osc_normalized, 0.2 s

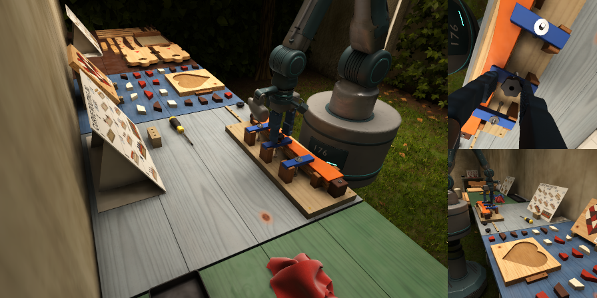R 363 -113 111, 0 -1 -100, 98 -21 0, 45. Base. Camera 1054 260 597, -62 -53 -58, -66 75 3

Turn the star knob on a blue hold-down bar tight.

[-0.003, 0.056, -0.001, 0.005, 0.001, 0.710, 0.00, 0.000, 0.000, 0.000]
